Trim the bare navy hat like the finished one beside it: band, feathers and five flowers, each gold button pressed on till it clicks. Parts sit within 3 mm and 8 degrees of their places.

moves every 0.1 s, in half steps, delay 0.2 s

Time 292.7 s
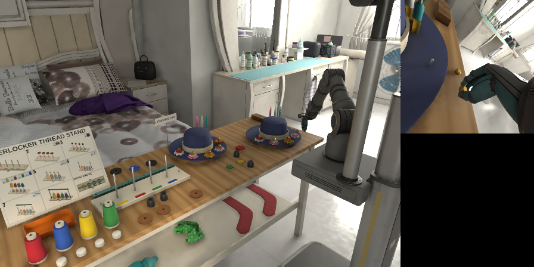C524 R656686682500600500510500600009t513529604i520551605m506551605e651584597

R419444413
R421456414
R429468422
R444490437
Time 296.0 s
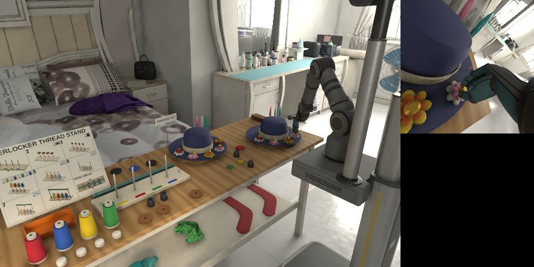C524 R636682660500600500510500600009t513529604i520551605m506551605e632574586

R500502500
Rt502513496i500493499m499492497
hold
hold
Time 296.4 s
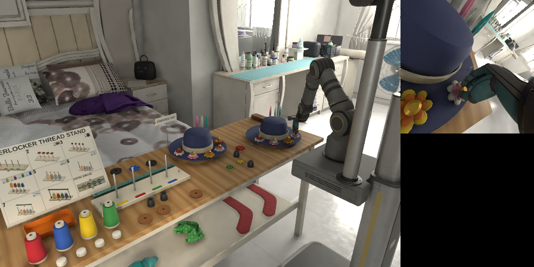C524 R636683660500600500510500600009t513529604i520551605m506551605e632574586

hold
Rt501510497i499496498m500495498
Rt500504499i499499499m500498499
Rt500499500i500501500m500501500
Rt500499500i500501500m500501500
Rt500498500i500502500m500502500
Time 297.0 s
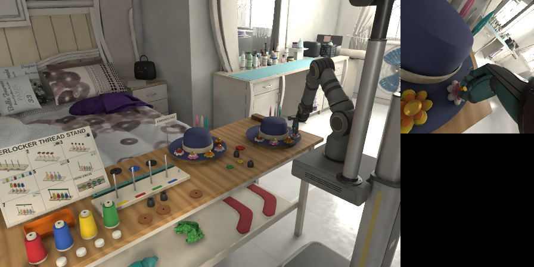C524 R636683660500600500510500600012t513527605i521552606m505552605e632574586

Rt500498500i500503500m500502500
Rt500495500i500506500m500505500
Rt500496500i499504500m500504500
hold
hold
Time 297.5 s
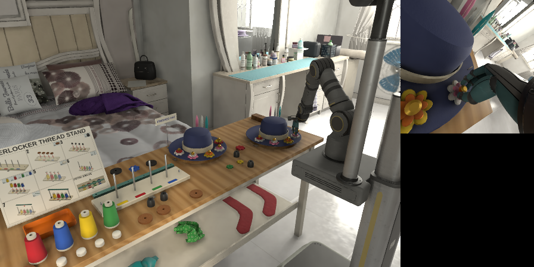C524 R636683660500600500510500600019t513524605i521556606m505555605e632574586

hold
R500496500
R500488500
R500476500
R500464500
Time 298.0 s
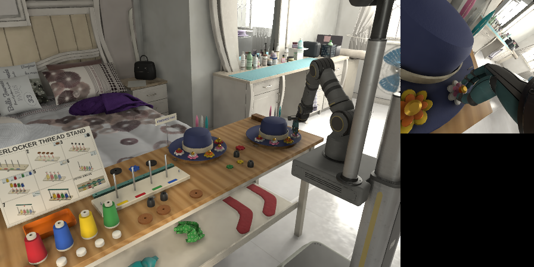C524 R636683660500600500510500600022t513522605i520557606m505557605e632574586

R500456500
R499454502
R500466500
hold
